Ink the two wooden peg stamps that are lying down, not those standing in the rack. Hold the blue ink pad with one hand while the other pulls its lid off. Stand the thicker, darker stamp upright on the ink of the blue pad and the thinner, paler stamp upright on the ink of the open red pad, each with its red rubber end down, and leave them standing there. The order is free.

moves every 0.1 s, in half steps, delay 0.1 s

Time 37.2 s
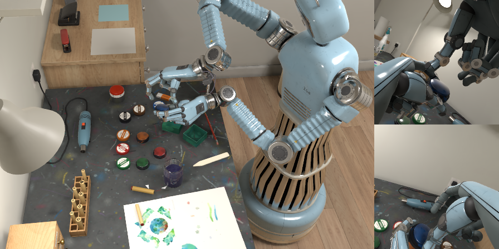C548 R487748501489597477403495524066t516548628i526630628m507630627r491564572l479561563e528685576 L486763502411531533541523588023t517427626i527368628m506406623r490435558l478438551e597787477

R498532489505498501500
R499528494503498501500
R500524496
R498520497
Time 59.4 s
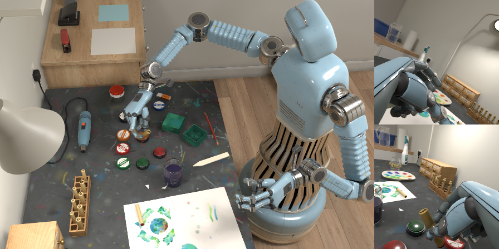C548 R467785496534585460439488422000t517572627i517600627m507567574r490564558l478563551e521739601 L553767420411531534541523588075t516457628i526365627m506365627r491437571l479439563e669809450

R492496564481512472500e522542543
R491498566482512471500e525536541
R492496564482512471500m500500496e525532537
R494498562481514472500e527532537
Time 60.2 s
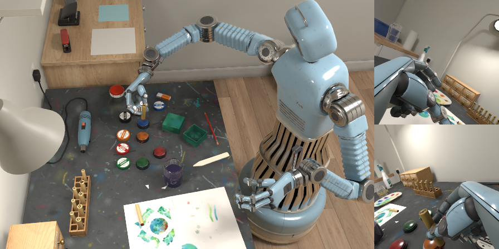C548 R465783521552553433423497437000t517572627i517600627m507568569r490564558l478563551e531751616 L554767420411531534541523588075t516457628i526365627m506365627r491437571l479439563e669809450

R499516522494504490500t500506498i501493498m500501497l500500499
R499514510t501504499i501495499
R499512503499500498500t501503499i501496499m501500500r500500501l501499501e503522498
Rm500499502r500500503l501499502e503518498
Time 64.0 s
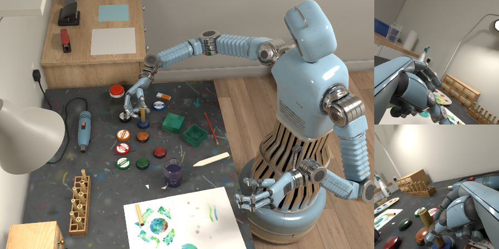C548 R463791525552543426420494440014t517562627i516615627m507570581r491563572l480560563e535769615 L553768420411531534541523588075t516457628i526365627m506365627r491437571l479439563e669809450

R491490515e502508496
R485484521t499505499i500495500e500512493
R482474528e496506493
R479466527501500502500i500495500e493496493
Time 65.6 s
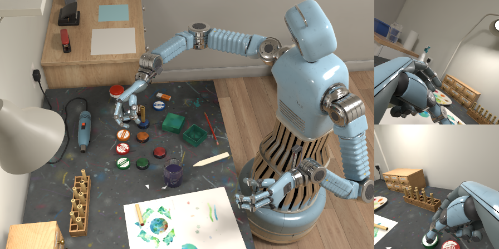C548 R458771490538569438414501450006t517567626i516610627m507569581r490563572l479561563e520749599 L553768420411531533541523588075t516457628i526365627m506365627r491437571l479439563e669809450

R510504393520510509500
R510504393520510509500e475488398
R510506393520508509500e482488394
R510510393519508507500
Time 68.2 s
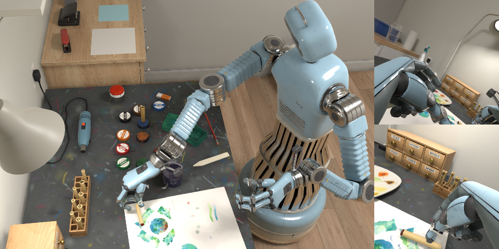C548 R467796420513594468405503468005t517568627i516610627m507569581r490563572l479561563e531750515 L554768420411531534541523588075t516457628i526365627m506365627r491437571l479439563e669809450

R511528498501502497500
R506524499
R502518499500500500500
R500512500m499500500
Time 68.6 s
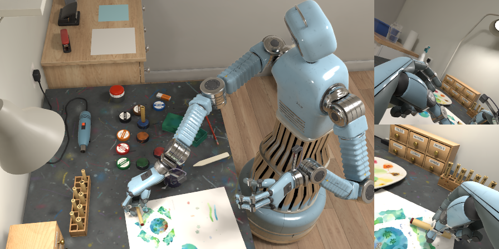C548 R469802419514594468405504469005t517568627i516610627m507569582r490563572l479561563e533753514 L554768420411531534541523588075t516457628i526365627m506365627r491437571l479439563e669809450

R501508502
Rt500500499
Ri500499501
hold
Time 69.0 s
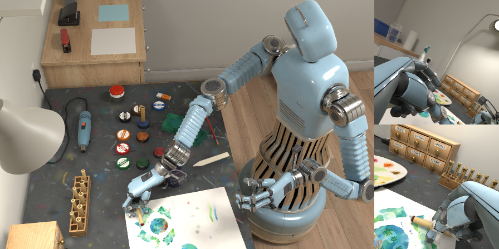C548 R469804419513594468405503469005t517568626i516610626m506569581r490563572l479561563e533754514 L554767420411531534541523588075t516457628i526365627m506365627r491437571l479439563e669809450

Rt499503502i500495501m501500500
R501506502t499503500
Rt499504500
Rt499503499i500495501
hold
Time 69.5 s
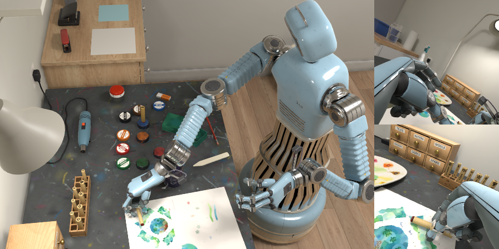C548 R469803419513594468405503469000t517572627i516607627m507569581r490563572l479561563e533754514 L554768420411531534541523588075t516457628i526365627m506365627r491437571l479439563e669809450

Ri500495500
hold
Rt498505499i500495500
Rt498505500
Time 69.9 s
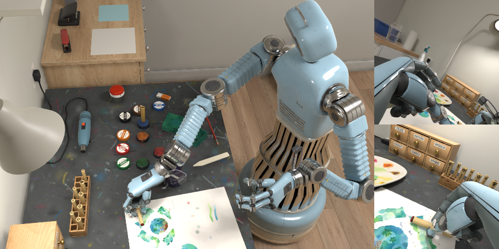C548 R469804419513594468405503469000t518576626i517605627m506568582r490563572l479561563e533754514 L554768420411531534541523588075t516457628i526365627m506365627r491437571l479439563e669809450

Ri500500501
Rt498501500
Rt498504499
Rt498506498i499500500
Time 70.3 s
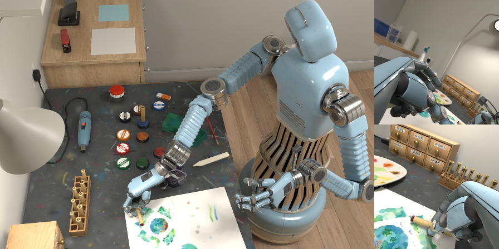C548 R469804419513594468405503469000t518578627i517605627m506570581r490563572l479561563e533754514 L554767420411531534541523588075t516457628i526365627m506365627r491437571l479439563e669809450

hold
Rt499502499i500498500m501499499r500500499l501500499
Rt498501499m501498497r500500497l501500497
Rm500499496r500500496
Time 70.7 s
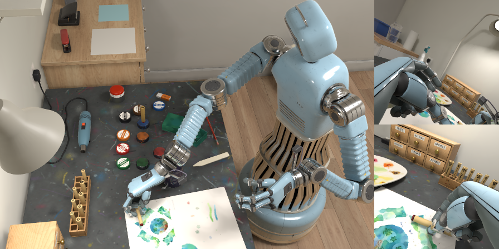C548 R469804419513594468405503469000t518581626i517605627m507570581r491563572l480561562e533754514 L554767420411531534541523588075t516457628i526365627m506365627r491437571l479439563e669809450

Rm500499496r500500496l500500497
Rr500500497l500500498
hold
hold
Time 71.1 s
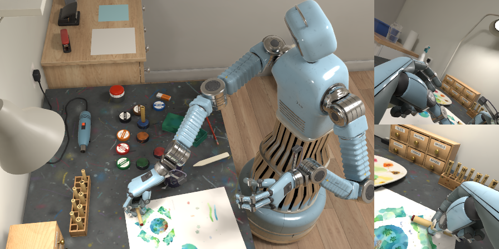C548 R469804419513594468405503469000t518580626i517605627m506569581r491562567l479561559e533754514 L554767420411531534541523588075t516457628i526365627m506365627r491437571l479439563e669809450

hold
Rm501499496r499501498l501500499
hold
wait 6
R501504502
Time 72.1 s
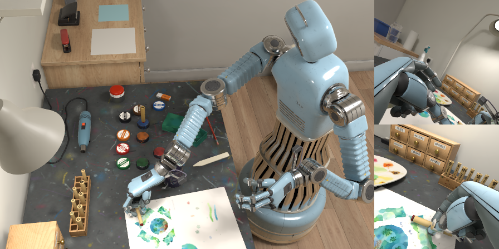C548 R469804419513594468405503469000t518580626i517605627m507569581r490563566l479561557e533754514 L554767420411531534541523588075t516457628i526365627m506365627r491437571l479439563e669809450

hold
R501502502
R501500502
R500498500
R500494500
R503488501
R501482502e493484504
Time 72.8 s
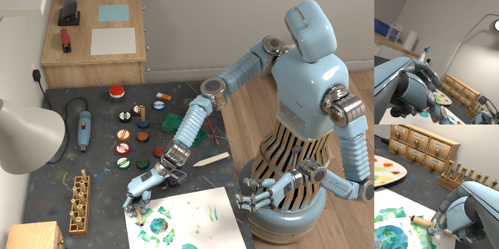C548 R469803419514594468405503469000t518580626i517605627m507569581r490563566l479561557e533753514 L554768420411531534541523588075t516457628i526365627m506365627r491437571l479439563e669809450

R500474500
R500470500
R501478502
R501484502t498494501i500495500m500500501r500500506l501500505
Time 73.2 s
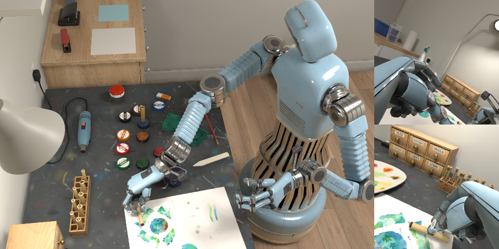C548 R469798419514594468405503469000t518581626i517604627m507569581r490563566l479561557e531750515 L554767420411531534541523588075t516457628i526365627m506365627r491437571l479439563e669809450

R500490500
hold
Rt498503500i500495500
hold
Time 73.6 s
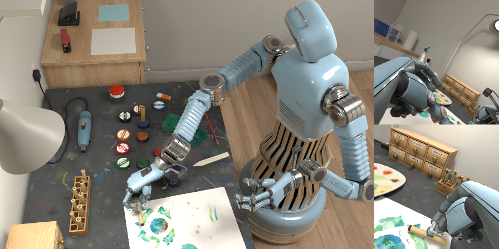C548 R469796419514594468405503469000t518577626i517602627m506568582r490563571l479561562e531749515 L553768420411531534541523588075t516457628i526365627m506365627r491437571l479439563e669809450

Ri500495500
Rt498501499i500495500
Rt498504499i500501500m500499500
Rt498493501i500510500
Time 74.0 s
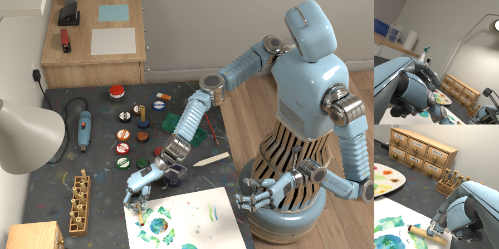C548 R469796419514594468405503469000t518579627i517599628m507570581r490563571l479561562e531749515 L553768420411531534541523588075t516457628i526365627m506365627r491437571l479439563e669809450

Rt499493500m499499500
Rt499492500
Rt499496499
Rt499498499
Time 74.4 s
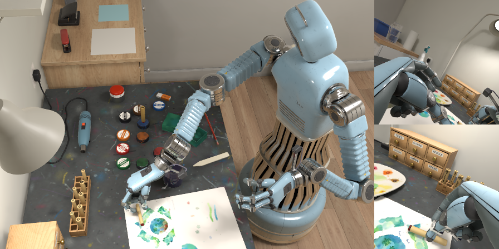C548 R469796419514594468405503469002t517570628i517609628m506569582r490563571l479561562e531749515 L553767420411531534541523588075t516457628i526365627m506365627r491437571l479439563e669809450

hold
Rt499496500i499500500
Rt499496500
Rt500502498m501500500
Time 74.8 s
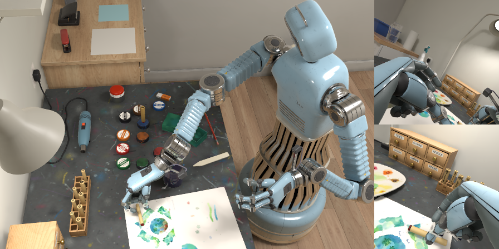C548 R469796419514594468405503469007t516566628i517609628m506569581r490563571l479561562e531749515 L553768420411531534541523588075t516457628i526365627m506365627r491437571l479439563e669809450

hold
hold
R500504500
R500510500500502500500
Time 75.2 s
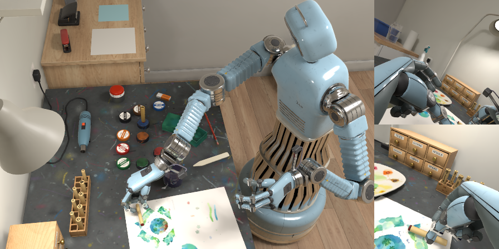C548 R469796419514594468405503469006t517567627i516609628m506570581r490563571l479561562e531749515 L553767420411531534541523588075t516457628i526365627m506365627r491437571l479439563e669809450

R501518502
R503522501500502500500
R502522499500502500500
R500520500
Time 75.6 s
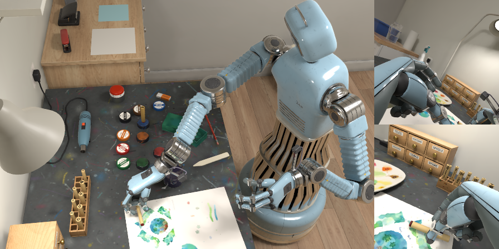C548 R469800419513594468405504470006t517567627i516609628m506570581r490563571l479561562e532751514 L553768420411531534541523588075t516457628i526365627m506365627r491437571l479439563e669809450

R499518503
R499514503
R500508500t500501500
R502508499
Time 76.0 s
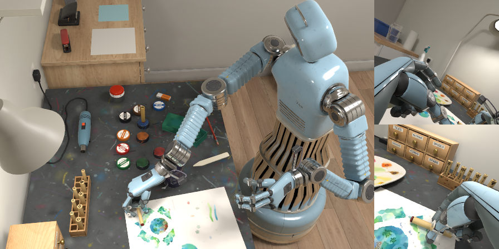C548 R469803419513594468405503470006t517567627i517609627m506570581r490563571l479561562e533753513 L554767420411531534541523588075t516457628i526365627m506365627r491437571l479439563e669809450

R503508501
R503508501
hold
Rt499502501i500496500
Rt499505500
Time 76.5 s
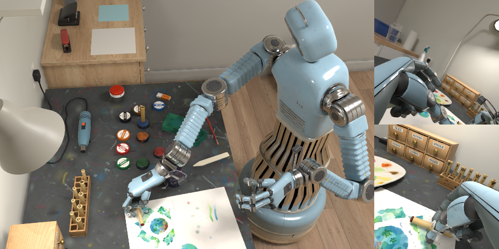C548 R469804419512594468404503470005t517567627i517609627m506570581r490563571l479561562e534753513 L554767420411531534541523588075t516457628i526365627m506365627r491437571l479439563e669809450

Rt499506500
Rt499505499i500496501
Rt499503499
Ri500496501
Ri500501501
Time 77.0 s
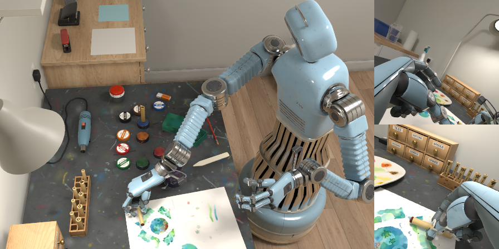C548 R469804419512594468404503471000t517573627i517607627m506569582r490563571l479561562e534753513 L554767420411531534541523588075t516457628i526365627m506365627r491437571l479439563e669809450

hold
Rt499500501i500499500
Rt499499501m501499497r500500497l501500498
Rm501499496r500500496l501500497
Ri500494500m501499496l501500497
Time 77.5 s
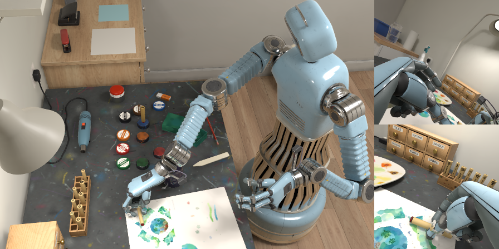C548 R469804419512594468404503471000t518574627i517607627m507568581r490563570l479561561e534753513 L554767420411531534541523588075t516457628i526365627m506365627r491437571l479439563e669809450

Rt498501498r500500497l501500497
Rm501500496
Rr500501498
hold
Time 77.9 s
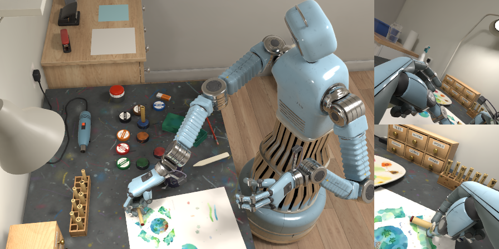C548 R469804419513594468404503471000t518575626i517602626m507567579r491563567l479561558e534753513 L554767420411531534541523588075t516457628i526365627m506365627r491437571l479439563e669809450

Rm500500497
R503506501500500500500
Rt499501500
Rm500500498
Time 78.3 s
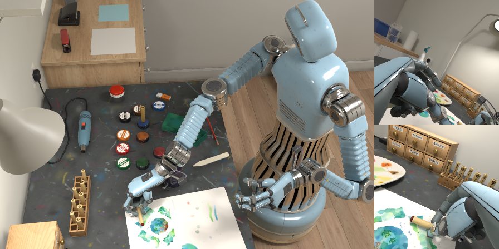C548 R469804419512594468404503471000t517575625i517602626m507568576r491563566l480561558e534753513 L554767420411531534541523588075t516457628i526365627m506365627r491437571l479439563e669809450

hold
hold
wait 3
R502504499
hold
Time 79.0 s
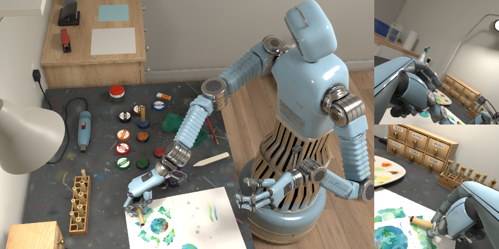C548 R469804419513594468404503471000t517575626i517602626m507569575r491563566l480561558e534753513 L554767420411531534541523588075t516457628i526365627m506365627r491437571l479439563e669809450

R503502501
R503500501
hold
R500496500
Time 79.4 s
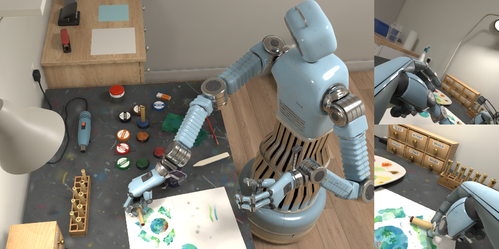C548 R469804419513594468404503471000t517575626i517602627m507569575r491563566l480561558e533753514 L554767420411531534541523588075t516457628i526365627m506365627r491437571l479439563e669809450

R500492500i500498500
R500486500
R501482502
R501476502t499501500
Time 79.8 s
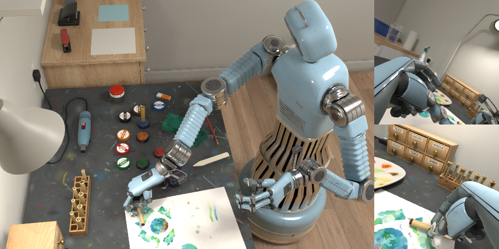C548 R469802419513594468404503471000t517575626i517601627m507568575r491563566l480561558e533752514 L554767420411531534541523588075t516457628i526365627m506365627r491437571l479439563e669809450

R500472500t499504501i500496501m500500506r499500506l500500505
R500476500
R502482499t499505500
R500490500t499500499i501495500r500500501l501500501
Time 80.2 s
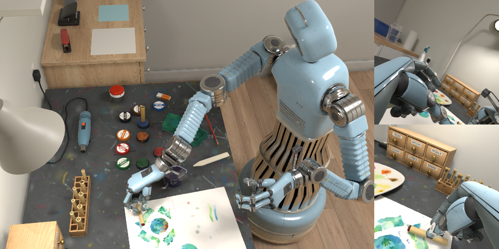C548 R469797419513594468404503471000t518575628i517599628m507571577r490563571l479561562e532750514 L554767420411531534541523588075t516457628i526365627m506365627r491437571l479439563e669809450

Rt499509497i501495500
Rt498506498i500499499
Rt498507498i500499499m500498500r500500498l501500498
Rt498504499m500498498r500500496l501500497
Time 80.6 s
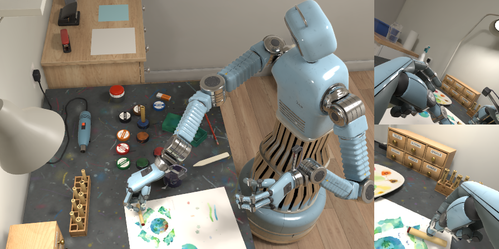C548 R469796419513594468404503471000t519580626i518597627m506570579r490563571l479561562e532749514 L553767420411531534541523588075t516457628i526365627m506365627r491437571l479439563e669809450

Ri501499500r500500497
Rt497500500i500502500m500498499
Rt498494500i500508500m499498501r500500501l501500501
Rt498491500i499512500m500498503r500500503l500500502
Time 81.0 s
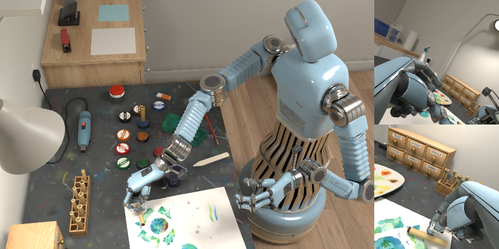C548 R469796419513594468404503471000t518579626i519597627m506571578r491563569l479561560e532749514 L553767420411531534541523588075t516457628i526365627m506365627r491437571l479439563e669809450

Rt498491499i499511500m499499503
Rt498493500i499506500m500500502l501500502
Rm500500501l501500501
Rm501500501
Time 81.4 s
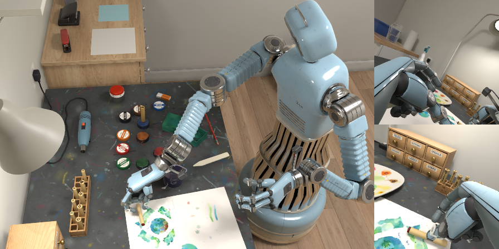C548 R469796419513594468404503471002t516570626i518609627m505569581r491563571l479561562e532749514 L553767420411531534541523588075t516457628i526365627m506365627r491437571l479439563e669809450

Rt500501500i499500500
Rt500497501
Rt501502499m501500500
Rt500502498
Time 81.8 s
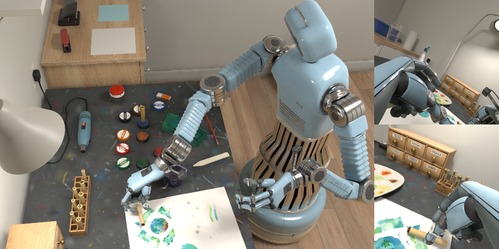C548 R469796419513594468404503471008t516566628i517609627m506570582r491563572l479561563e532749514 L553768420411531534541523588075t516457628i526365627m506365627r491437571l479439563e669809450

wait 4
Rm500499500
hold
Rm499499500
hold
Rt500501499
hold
R501504502t500501500
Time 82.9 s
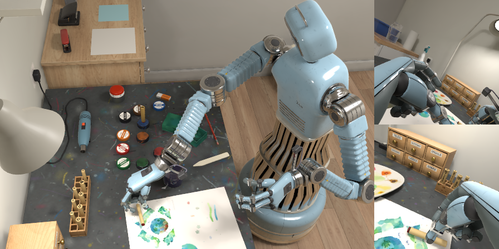C548 R469796419513594468404503471005t517568626i517609627m506570581r491563572l479561563e532749514 L553768420411531534541523588075t516457628i526365627m506365627r491437571l479439563e669809450

R501512502
R501522502500498500500
R500526500
R500526500
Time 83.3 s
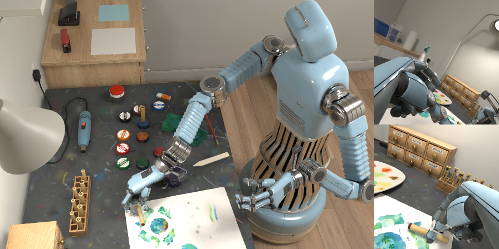C548 R469800419513594468405503470005t517568627i517609627m506569582r491563572l479561563e532751514 L553768420411531534541523588075t516457628i526365627m506365627r491437571l479439563e669809450

R501520502
R501514502
R500508500
Rt499501500m501500500
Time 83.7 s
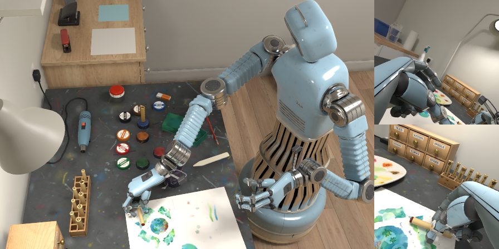C548 R469803419513594468405503470005t517568627i517609627m506569582r491563572l479561563e533753514 L554767420411531534541523588075t516457628i526365627m506365627r491437571l479439563e669809450

hold
Rt499502501i499496500
Rt499505500
Ri500496501
Rt499503499i501495501
hold
